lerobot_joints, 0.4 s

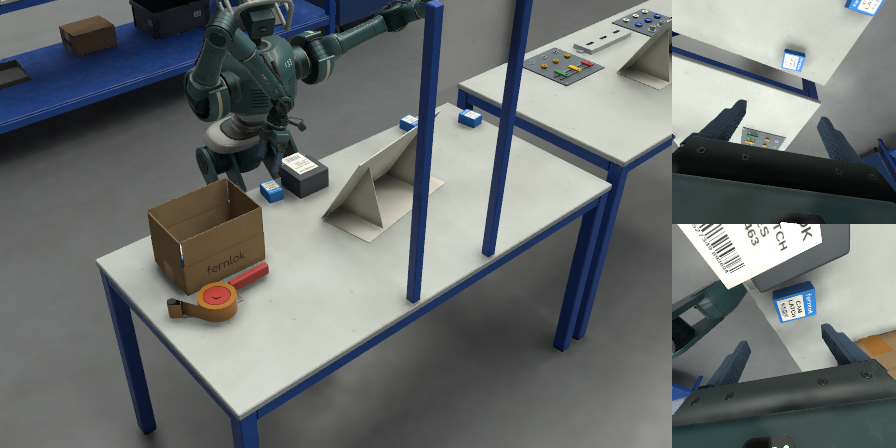R joints 153 1 -140 135 139 -47 172, 261 -132 121, -5 -29 -96, 99 -16 0, 100. L joints 141 68 -119 54 74 -111 72, 385 675 331, -4 31 -95, -99 -13 0, 100. Torso joints 308. Base. Camera 2061 -1277 1468, -63 49 -60, 62 78 -1
{"right_j1.pos": 153.1, "right_j2.pos": 0.7, "right_j3.pos": -140.0, "right_j4.pos": 134.5, "right_j5.pos": 138.8, "right_j6.pos": -46.9, "right_j7.pos": 172.4, "right_grip.pos": 90, "left_j1.pos": 140.5, "left_j2.pos": 68.0, "left_j3.pos": -118.9, "left_j4.pos": 54.4, "left_j5.pos": 73.9, "left_j6.pos": -110.9, "left_j7.pos": 72.3, "left_grip.pos": 91, "t1.pos": 307.6, "forward.pos": 0.0, "left.pos": 0.0, "turn_left.pos": 0.0}

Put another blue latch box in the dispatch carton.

{"right_j1.pos": 153.1, "right_j2.pos": 0.7, "right_j3.pos": -140.0, "right_j4.pos": 134.5, "right_j5.pos": 138.8, "right_j6.pos": -46.9, "right_j7.pos": 172.5, "right_grip.pos": 91, "left_j1.pos": 130.3, "left_j2.pos": 79.6, "left_j3.pos": -118.2, "left_j4.pos": 69.7, "left_j5.pos": 73.9, "left_j6.pos": -101.4, "left_j7.pos": 82.1, "left_grip.pos": 91, "t1.pos": 307.6, "forward.pos": 0.0, "left.pos": 0.1, "turn_left.pos": 0.0}
